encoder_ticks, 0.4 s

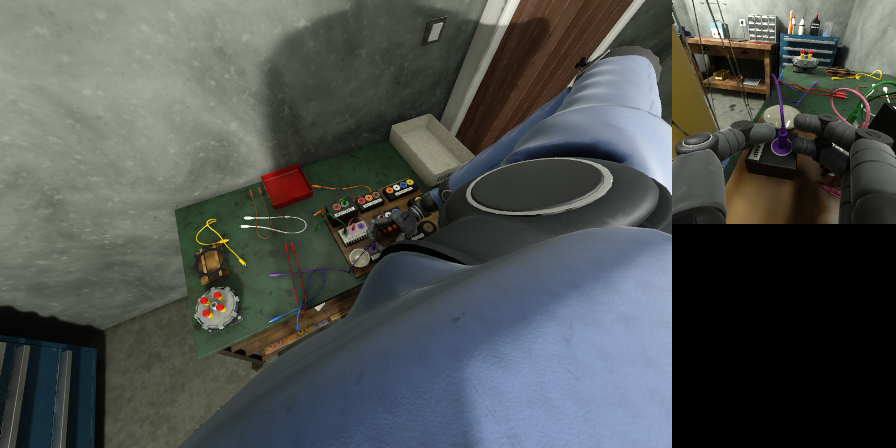R joints 52 82 -123 99 7 54 118, 351 -431 899, 11 95 -31, 99 -11 0, 20, tips 0 -22 159, 15 20 160, -15 20 160. Torso joints 942. Base. Head -39 58. Camera 106 -55 1743, 41 -33 -85, -63 -77 0
2643,2976,651,3178,2126,2663,3390,20,0,-22,159,15,20,160,-15,20,160,942,0,0,2048,1600,2708

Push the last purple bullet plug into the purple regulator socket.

2686,3029,665,3226,2036,2644,3335,21,0,-22,159,15,21,160,-15,21,160,942,0,0,2048,1601,2708
